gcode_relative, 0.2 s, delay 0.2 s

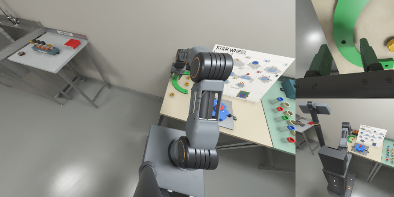R 582 81 41, -1 0 -100, -7 -100 0, 54. Base. Head 12 60. Camera 6 180 638, 49 10 -87, 21 -98 0

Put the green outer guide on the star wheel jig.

G91 G1 X0.6 Y0.2 Z-0.7
